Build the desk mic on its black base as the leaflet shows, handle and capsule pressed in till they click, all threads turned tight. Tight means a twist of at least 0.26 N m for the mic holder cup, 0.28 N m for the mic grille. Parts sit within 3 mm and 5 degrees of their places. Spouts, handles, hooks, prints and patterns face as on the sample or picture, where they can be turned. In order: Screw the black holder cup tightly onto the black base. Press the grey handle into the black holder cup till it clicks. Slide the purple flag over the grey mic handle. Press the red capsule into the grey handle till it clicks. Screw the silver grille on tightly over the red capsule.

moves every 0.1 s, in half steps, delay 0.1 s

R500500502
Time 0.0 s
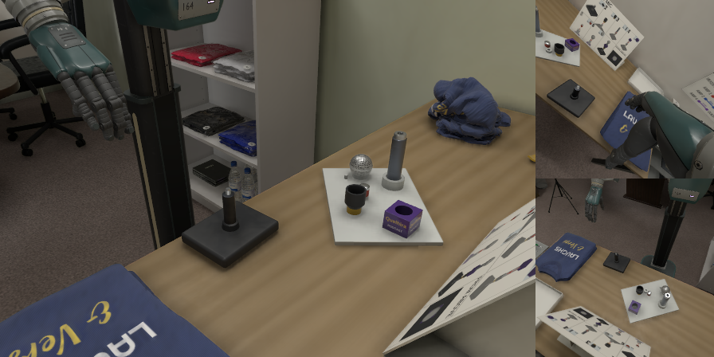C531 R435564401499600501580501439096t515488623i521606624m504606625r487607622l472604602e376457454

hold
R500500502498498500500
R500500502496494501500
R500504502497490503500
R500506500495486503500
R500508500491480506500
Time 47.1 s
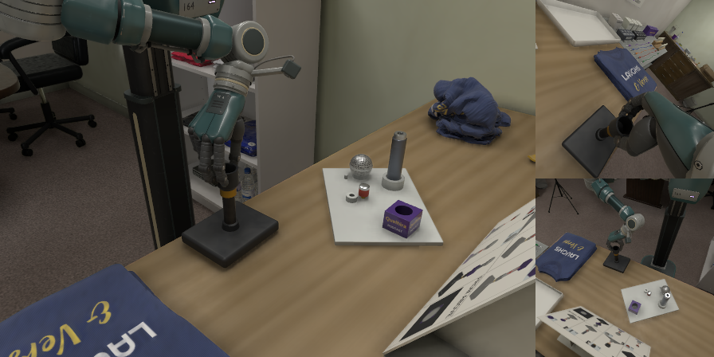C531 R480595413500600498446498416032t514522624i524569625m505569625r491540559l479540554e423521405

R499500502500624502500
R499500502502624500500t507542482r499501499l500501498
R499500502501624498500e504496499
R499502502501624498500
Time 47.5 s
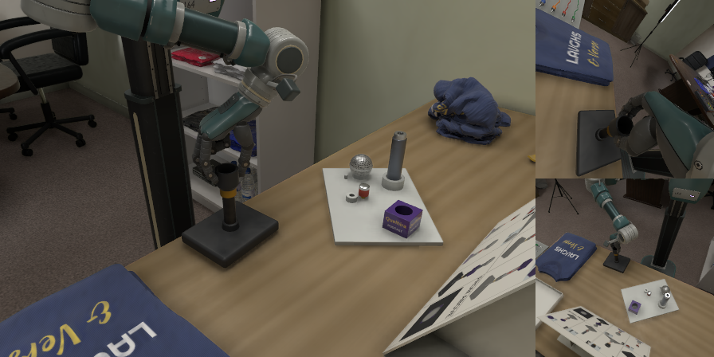C531 R480595413499600498401498487032t514522624i524569625m506569625r490541557l479541552e433519405

R499502502502624500500r500501499l500501499
R498504500502616500500
R499506502502604500500
R499508502500586498500
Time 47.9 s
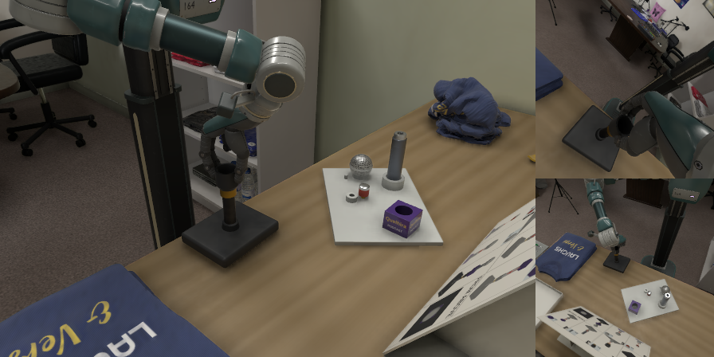C531 R480596413498600498424500565032t513522624i524569625m506569625r490542556l478542551e428519405

R499510502501570498500
R499510502501554498500
R499510502501544498500
R499510502500536500500t511542482r500501500
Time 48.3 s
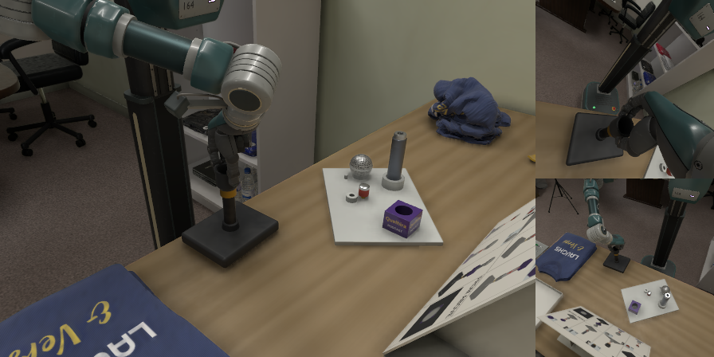C531 R480596413498600499466500594032t511522624i525568625m506569625r490542556l478542551e419521405

R500510502500534500500
R500510502500532498500
R499510502500532498500t514542483
R499510502500528498500
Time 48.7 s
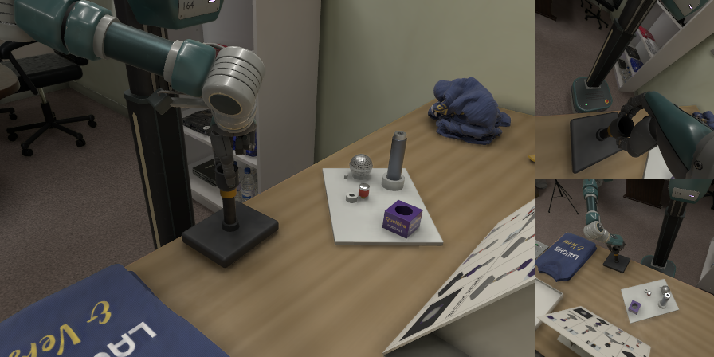C531 R480596413498600499488501599031t509522624i525568625m506569625r490543556l478542551e414521405

R500510502500520498500t516542482
R500510502500514498500
R500510502500512500500t517543482
R500510502500514500500
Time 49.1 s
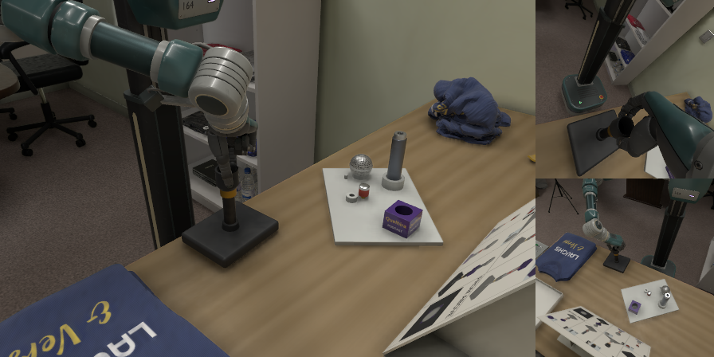C531 R480596413499600499501501600031t509522624i525567625m507569625r490543556l478542551e410521406

R499510502500514498500
R499510502500514498500t517543481i496480493
R499510502500514500500
R500498502500498500500
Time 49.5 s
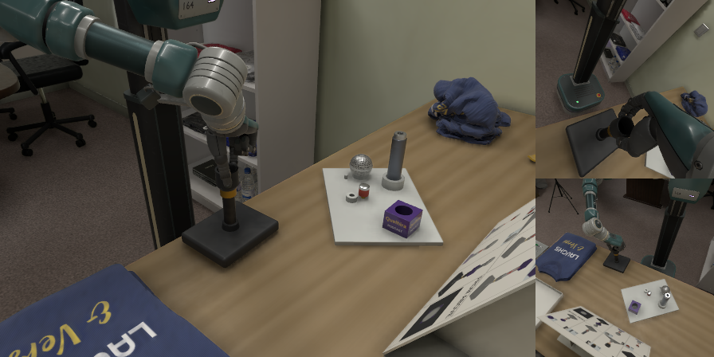C531 R480596413499600499508501600031t509522624i525567625m507569625r490543556l478542551e409521406

Rt520544481
hold
R499500502
hold
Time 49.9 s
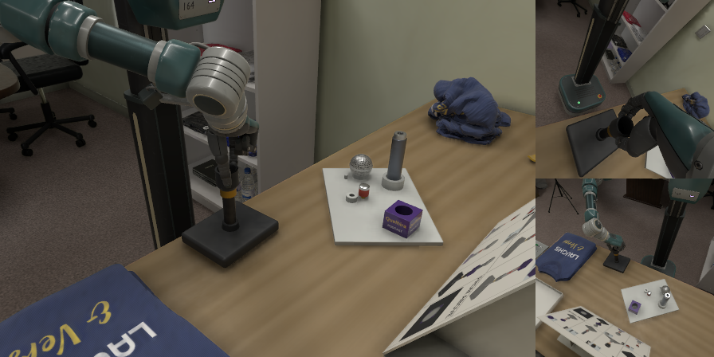C531 R480596413498600499505501600032t511522624i525568625m507569625r490543556l478542551e409521406

Rt515534489i497484495m499484494
Rt505512498i499495499m500494499
R499498504t499500500i500501500m500501500
R499496502t500499500
R500492502t501499500i500502500m500502500
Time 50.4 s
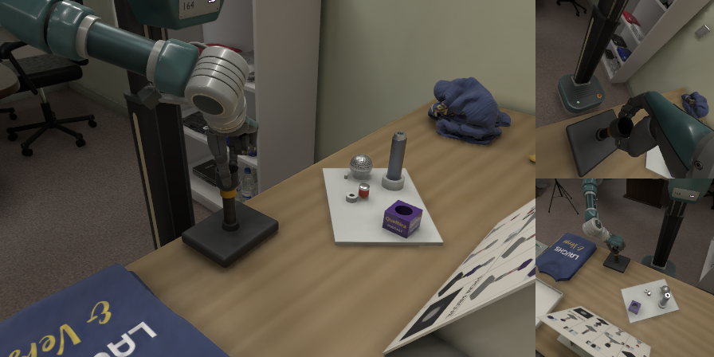C531 R480596414498600499506501600034t510520624i525568625m507570625r490543556l478542551e409521406

R501476504500496498500t502499500i500502500m500502500
R508456506500484498500t502495500i500506500m500505500r500499501l500499501
R529438516500464500500t503490499i499511500m500510499r500498504
R554432526498442500500t504490500i499511500m499511500r500499503l501498505
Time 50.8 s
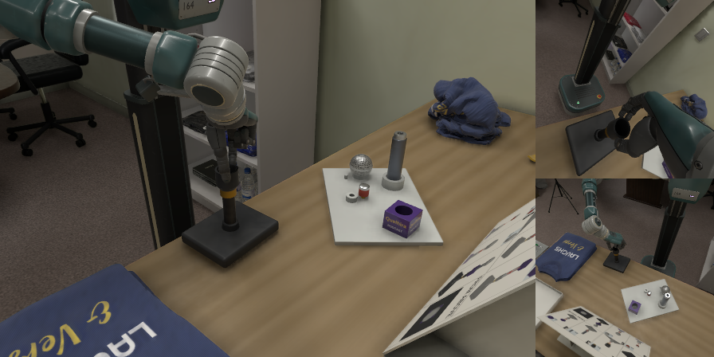C531 R480591414499600499502501600040t511518624i525571625m507573625r490543556l478542551e409520406

R580440538498420500500t503495500i499507500m499506500r500498507l501499503
R594454545498408500500t501500500r500499505l501498506
R596470546499402502500r500500504e658482520
R592480545498402500500t500502500r500500502l500499504e651472534
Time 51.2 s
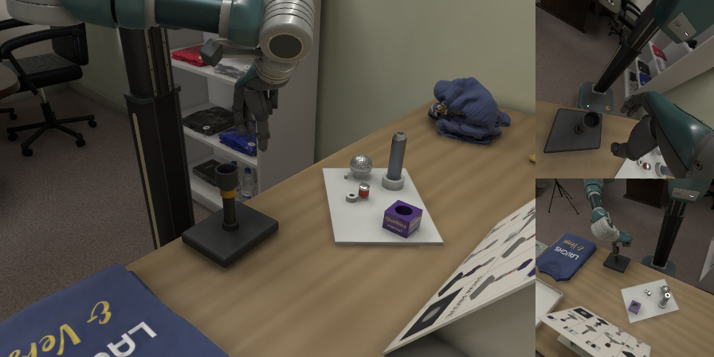C531 R495579420500600498452501588058t515509624i524582625m506583625r490540563l479540555e432517405

R585488545500402500500r500500502e645446550
R582492541500402500500e636432565
R580496540498402500500e622436575
R580498540498400500500e603464573
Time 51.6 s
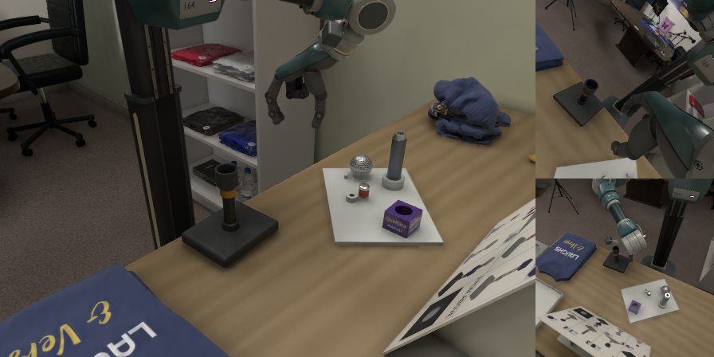C531 R514576428500600498407500536056t515511624i524582625m506582625r490540565l478539559e462507415

R582500539500400500500e583484568
R581502537500402500500
R582506539500402500500
R585508543500400498500
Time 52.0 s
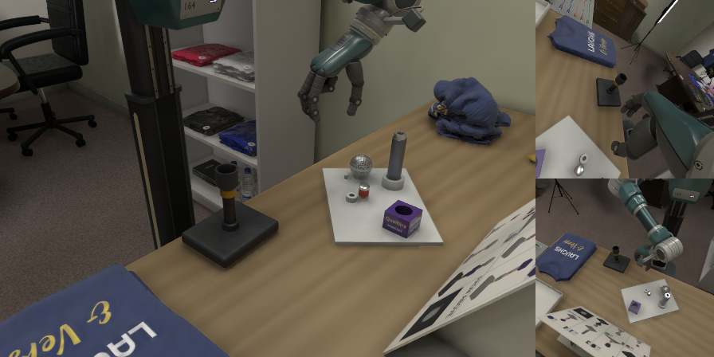C531 R531576435500600498406499467056t515511624i524582625m506582625r490540566l478539559e481501429

R590512546500400498500
R594514545498402499500
R596520546498408499500
R594526545500416498500e531532533
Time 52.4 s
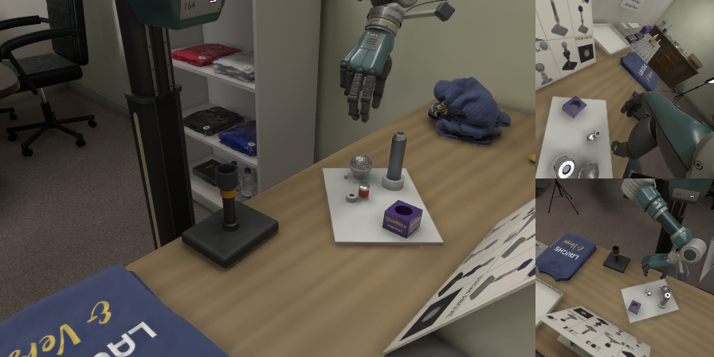C531 R550578443500600498449498414056t515511624i524582625m506582625r490540566l478539559e490501440

R580532540500432500500e519552518
R564536532501450498500e515566509
R540538519501472498500e510560506
R519536510501488498500e504554501
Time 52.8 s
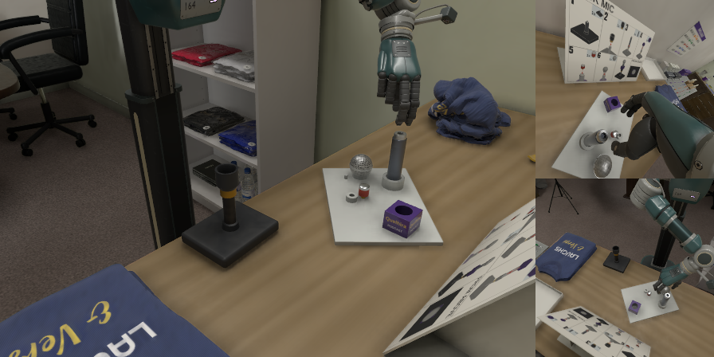C531 R567584451499600497497497400056t515511624i524582625m506582625r490540566l478539559e496510445

R505524503501496498500e501538496
R498512500e499524494
R498502500
hold
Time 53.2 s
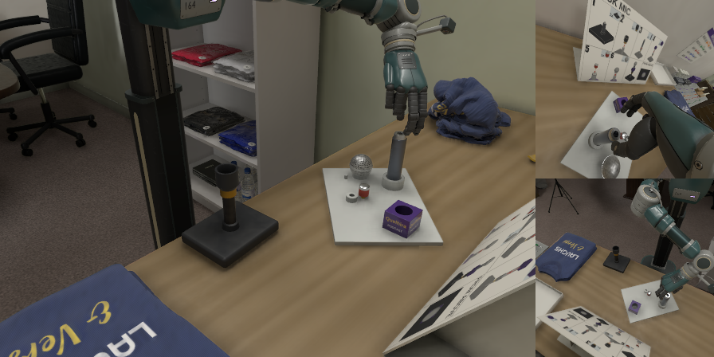C531 R570589452500600498503498400056t515511624i524582625m506582625r490540566l478539559e496517445

hold
hold
R496514509500498500500t500503500i500497500m500497500
R493530514t500505500i500495500m500495500e495544497
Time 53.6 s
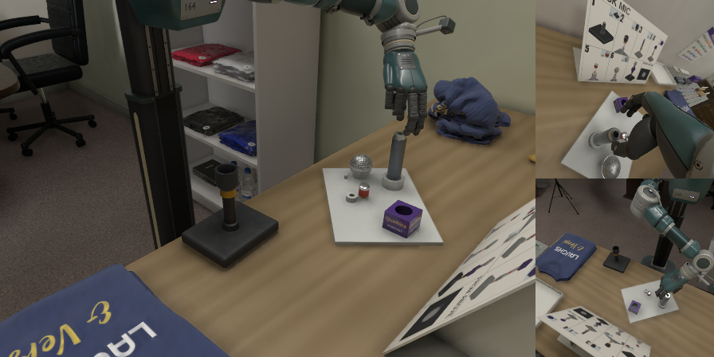C531 R570589452500600498503498400056t515511624i524582625m506582625r490540566l478539559e496517445

R493542512t500505500e496562499
R495542505t500505500i500495500m500495500e494558501
R499536502t500504500i500495500m500495500e500544508
R499530504t500504500i500495500m500495500e498536507
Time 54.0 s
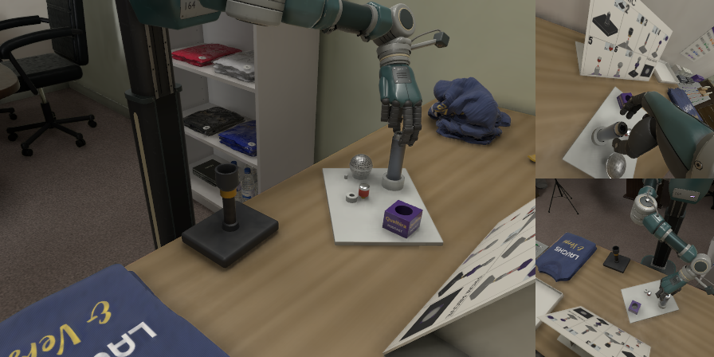C531 R569597454500600498503498400045t515517624i524576625m506577625r490540566l478539559e495527445

R499518502t500503500i500495500m500495500
Rt500504500i500495500m500495500
Ri500495500m500495500
Rt500504500i500495500m500495500
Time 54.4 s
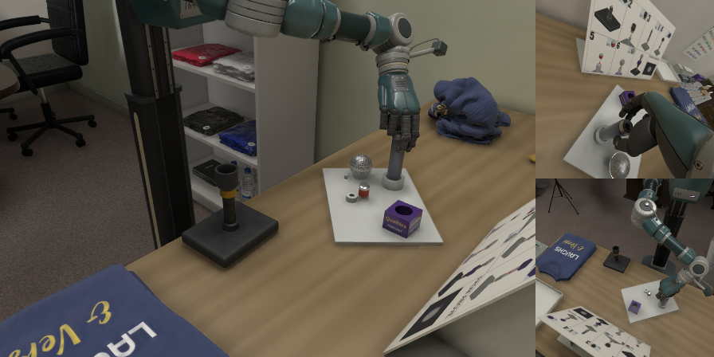C531 R569601454500600498503498400034t515521624i524570625m506570625r490540566l478539559e495531445

Rt500504500i500495500m500495500
Rt500504500i500495500m500495500
Rt500504500i500495500m500495500
Rt500499500i500495500m500499500
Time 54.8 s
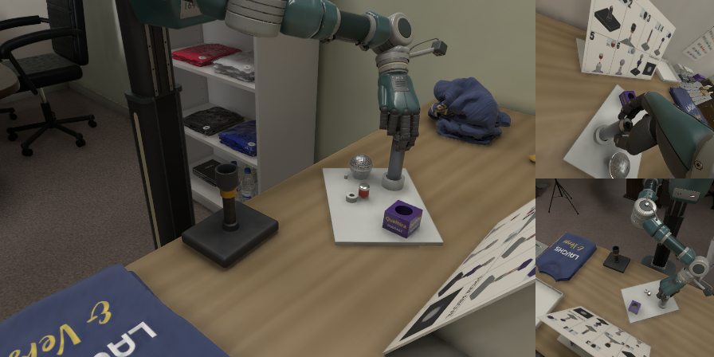C531 R569601454500600498503498400026t515524624i524564625m506565626r490540566l478539559e495531445

Rt500505499i499498499m500498499
Rt501515496i499496498m500495497r500500498l500501498
Rt502522494i498493497m500491496r500500497l501500497
Rt502517496i499494498m500493497l501501497
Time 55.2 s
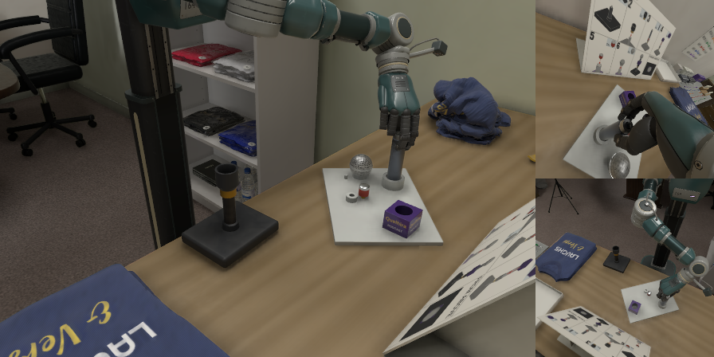C531 R569601454500600498503498400023t515525624i524563625m506564625r490540565l478539558e495531445

Ri499492498m500492497r500500497l501501498
Rr500500497l501501498
Rt501516496l500500498
Rm500491497r500500497l500500498
R500498502
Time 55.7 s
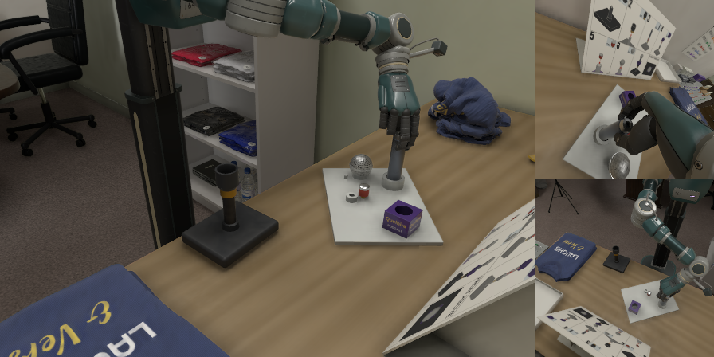C531 R569601454500600498503498400023t515526624i524563625m506564625r490540560l479540554e495531445

Rr500501497l500501498
hold
Rt501517495l500501498
Rt501518495r499501498
Ri498492497l500501499
R498486500t502519495i498491497m499490496r499501499
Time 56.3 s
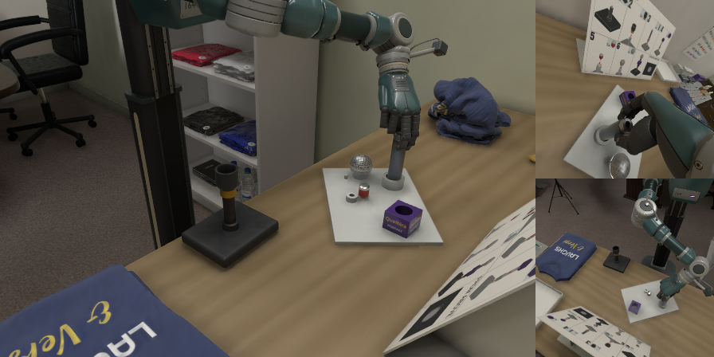C531 R569601454500600498503498400023t515526624i524563625m507564625r490541557l479541552e495531446

R498466500r500502499
R486444495t502520494
R468430487498506500500
R442424473500510500500t502521494i498490497
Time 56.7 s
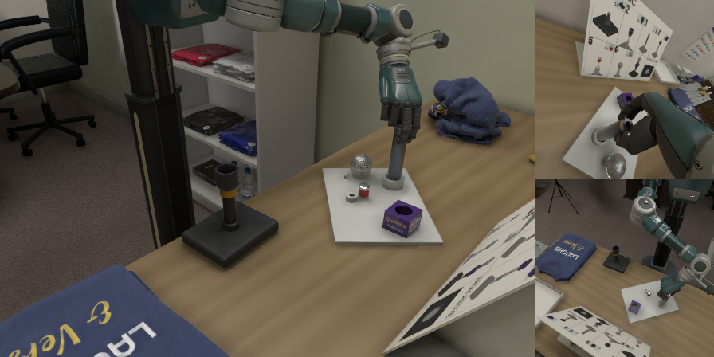C531 R568595453500600498504498400022t515526624i524563625m506564625r490543556l478542551e494528443

R419428463500514500500t502522493m500489495
R402436454500516500500e438450425
R396444454500518500500
R394448454498520500500e436398450
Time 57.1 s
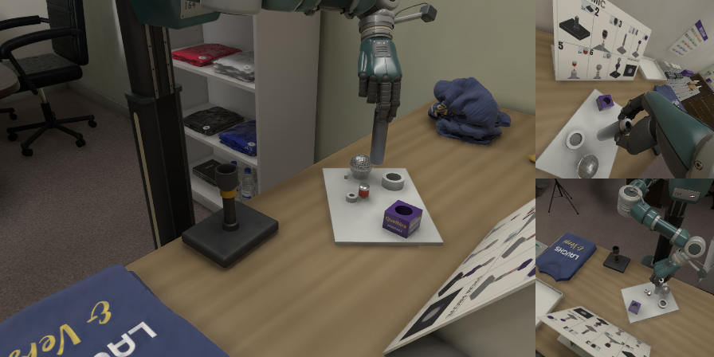C531 R553581446501600497495498400022t515526624i524563625m506564625r490543556l478542551e484518430

R394450454499520502500e433380461
R393450452499522502500e426388469
R391456453500524502500e415430464
R391458451500524502500e408458461
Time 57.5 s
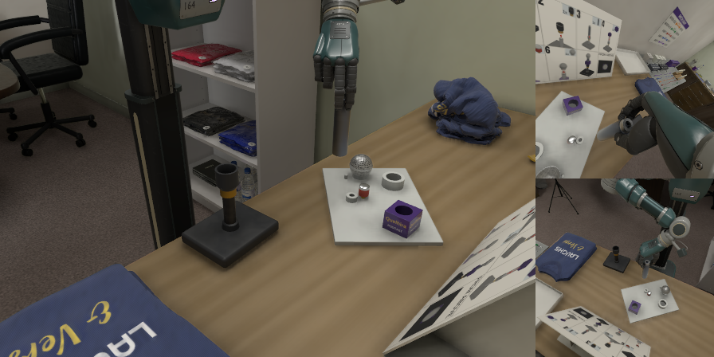C531 R531570436501600496481496402022t515526624i524563625m506564625r490543556l478542551e469498421

R390460449500522502500e402466465
R390462449500520502500e396458472
R391464451500520500500e389468476
R394470454498518500500e389488478
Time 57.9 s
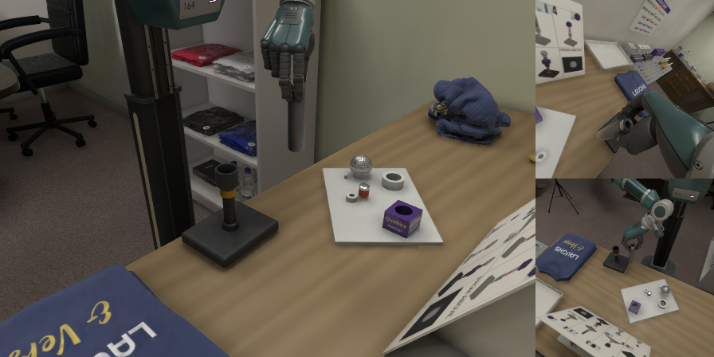C531 R509562425501600497466497406022t515526624i524563625m506564625r490543556l478542551e449489414

R400478455499516502500e392504480
R412488460500512502500e402510487
R426498467500508502500e413518491
R447508478498506500500
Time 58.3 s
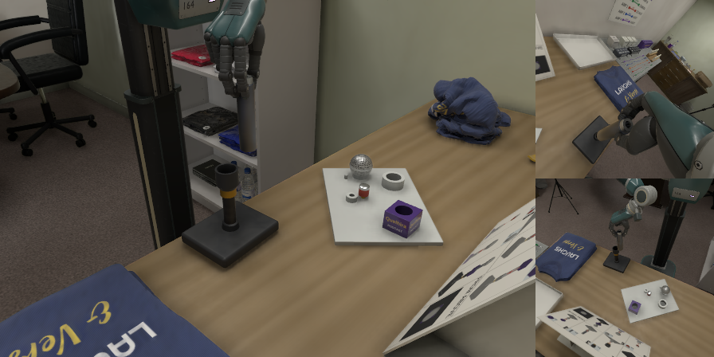C531 R488558416500600497456497410022t515526624i524563625m506564625r490543556l478542551e427488410

R470520489
R489522497
R498516500
hold
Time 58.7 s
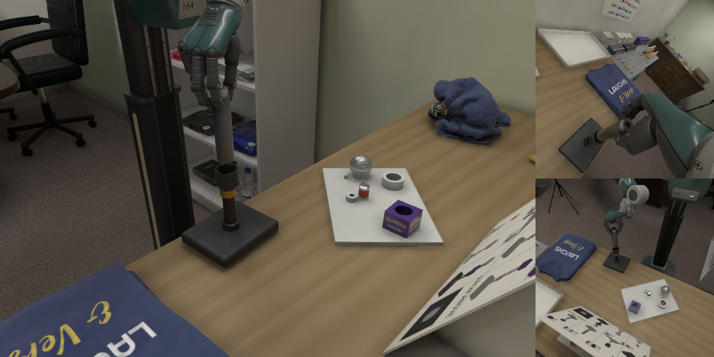C531 R480561412500600496453497412022t515526624i524563625m506564625r490543556l478542551e419492409

hold
hold
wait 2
R501502504500500502500
R501508506
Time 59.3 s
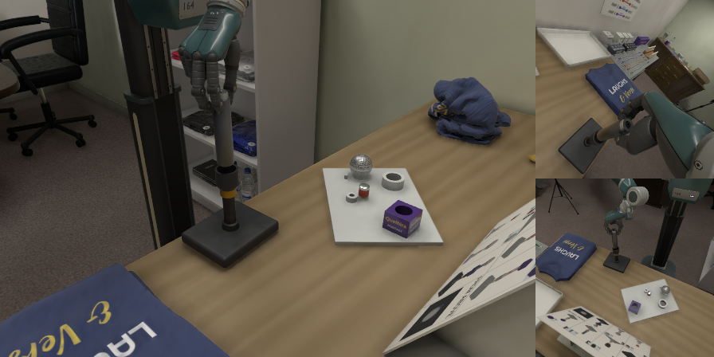C531 R480562412500600496453496412022t515526624i524563625m506564625r490543556l478542551e419492409

R501510506
R501510504
R499510504
R499510504
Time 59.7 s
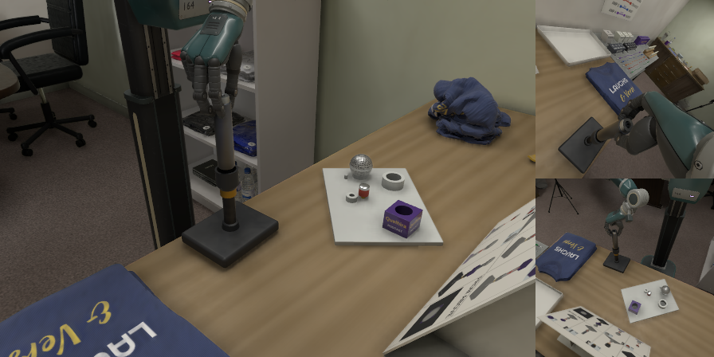C531 R481564412499600496454496412022t515526624i524563625m506564625r490543556l478542551e420493408

R499510504
R500508502
R500504502
hold
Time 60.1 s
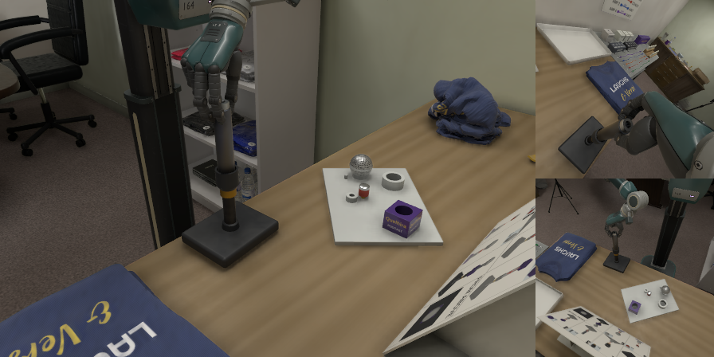C531 R480567412499600496454496412022t515526624i524563625m506564625r490543556l478542551e421494408

hold
R499498504
hold
R499498504
R500498506
hold
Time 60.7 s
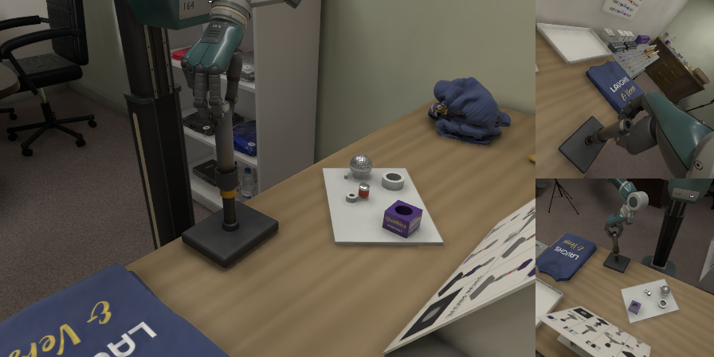C531 R480567412499600496454496412022t515526624i524563625m506564625r490543556l478542551e421494408

hold
hold
R500506502t502531488i498484494m499484493
R499514502t503534486i497483493m499483492
R499520504t503536486i497481493m499481492
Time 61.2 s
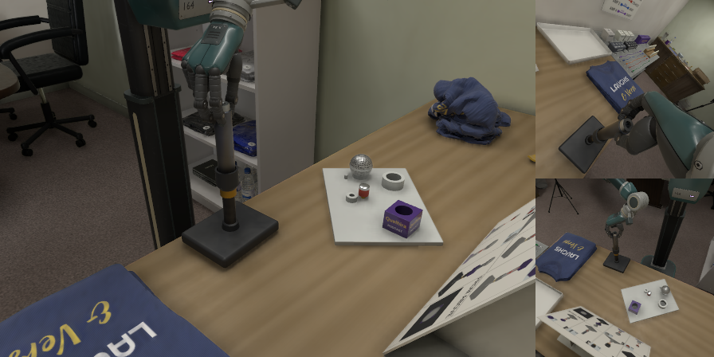C531 R481568413499600496454496412021t515527624i524563625m506564625r490543556l478542551e421494408

R499520504
R500518502
R499518502t504536485
R499518504
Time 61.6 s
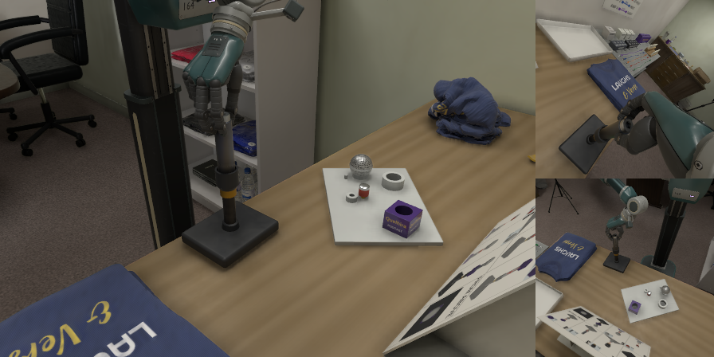C531 R481572412499600496454496412021t515527624i525562625m505563626r490543556l478542551e422496407

R499522504
R499528502
R499534504
R497534505
